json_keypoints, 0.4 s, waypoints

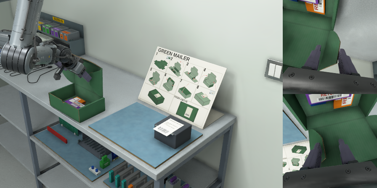R 320 -105 1035, 64 3 -77, 7 99 10, 45. L 347 72 1036, 60 -21 -77, 22 97 -10, 45. Base. Camera -709 -1158 1701, 73 51 -47, 57 -82 1
{"right": {"points": [243.6, -108.8, 1127.3, 317.7, -137.4, 1031.7, 322.3, -73.1, 1038.0]}, "left": {"points": [275.1, 97.5, 1128.5, 354.0, 103.7, 1032.6, 339.6, 40.4, 1038.9]}, "base": [0.0, 0.0, 0.000]}

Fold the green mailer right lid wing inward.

{"right": {"points": [250.6, -95.3, 1128.1, 326.3, -115.9, 1031.7, 328.3, -52.1, 1041.3]}, "left": {"points": [277.3, 80.7, 1128.8, 355.2, 78.7, 1032.0, 338.2, 16.7, 1041.4]}, "base": [0.1, 0.1, 0.000]}
